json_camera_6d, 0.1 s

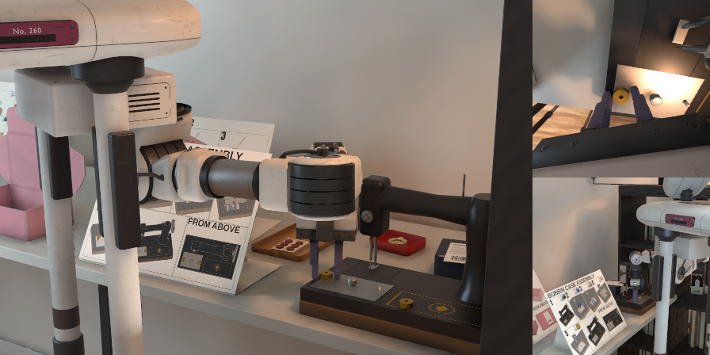R 115 183 1576, 1 97 25, 99 4 -16, 32. Base. Camera 1505, 0 -97 -26
{"arm": {"position": [0.115, 0.183, 1.576], "rotation": [0.165, -0.252, 0.954, 0.986, 0.037, -0.161], "gripper": 0.032}, "base": [0.000, 0.000, 0.000]}

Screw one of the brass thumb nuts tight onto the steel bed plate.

{"arm": {"position": [0.115, 0.182, 1.577], "rotation": [-0.342, -0.238, 0.909, 0.940, -0.093, 0.329], "gripper": 0.032}, "base": [0.000, 0.000, 0.000]}
